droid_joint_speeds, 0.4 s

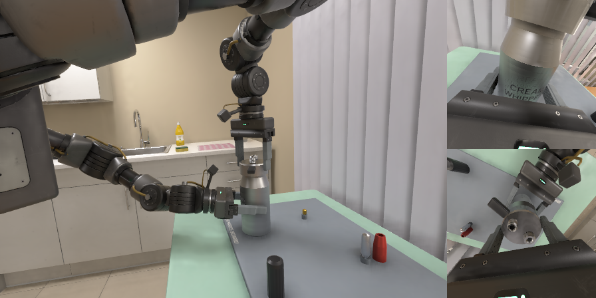R joints 113 33 -117 100 -73 17 167, 538 -274 204, 0 0 -100, 21 98 0, 76. L joints 58 -9 -110 68 27 -21 -113, 545 -283 91, 54 -83 -13, -84 -55 0, 79. Torso joints 779. Base. Camera 12 -521 339, 83 53 -16, 53 -84 -6

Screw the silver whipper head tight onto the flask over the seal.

[0.00, 0.00, 0.00, 0.00, 0.00, 0.00, -0.01, 0.17, 0.00, 0.00, 0.00, 0.00, 0.00, 0.00, 0.00, 0.37, 0.000, 0.000, 0.000, 0.000]
